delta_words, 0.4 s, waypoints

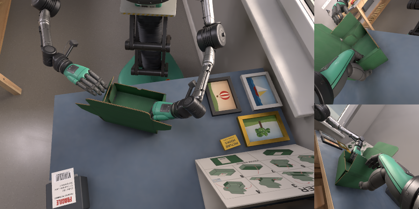R -232 695 378, 56 75 -35, 64 -66 -39, 60, tips 15 9 124, 21 85 125, 4 84 125, -12 85 122, -27 87 109. L 13 785 294, -6 100 1, 96 6 -26, 5, tips 18 -36 124, 20 -55 124, 5 -56 123, -12 -55 120, -27 -57 109. Base. Camera 1626, 0 92 40, 100 0 0

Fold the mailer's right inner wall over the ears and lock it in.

R right 42 down 28 near 16 tipaway 4 ccw 7 tipleft 9 open 1t500500500i500500500m500500500r500500500l500500500 L left 1 down 4 tipaway 0 close 5t500483493i501506498m499503498r501503499l499499500 B500500500
